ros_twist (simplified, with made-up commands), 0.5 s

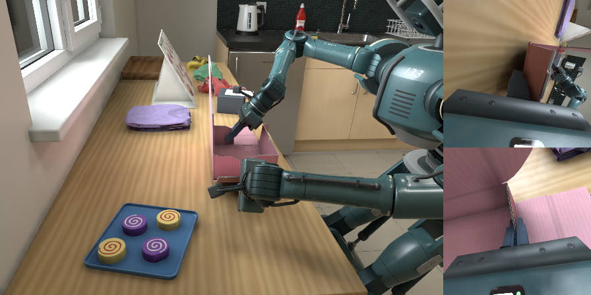R 555 -133 32, 63 3 -78, -1 -100 -5, 2. L 546 191 45, 10 -82 -57, -7 -58 81, 0. Base. Camera 646 887 488, -6 -90 -43, -100 5 4

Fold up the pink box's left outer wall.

right_twist: {linear: {x: 0.000, y: 0.001, z: -0.026}, angular: {x: -0.09, y: -0.01, z: 0.00}}
right_gripper: {position: 0.000}
left_twist: {linear: {x: 0.002, y: -0.068, z: 0.044}, angular: {x: 0.16, y: 0.00, z: 0.02}}
left_gripper: {position: 0.000}
cmd_vel: {linear: {x: 0.000, y: 0.000}, angular: {z: 0.000}}
